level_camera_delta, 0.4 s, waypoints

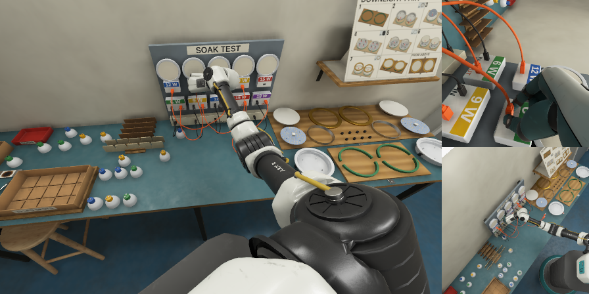R -114 465 745, -18 59 79, -98 -7 -17, 0, tips 17 37 124, 16 59 126, 6 45 63, -10 43 56, -22 42 51. Base. Head -36 50. Camera 717, 0 76 64, 100 0 0

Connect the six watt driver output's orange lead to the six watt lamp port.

R502500508501500497499t501532484i506467483m500500501r500500500l500500500 B500500500
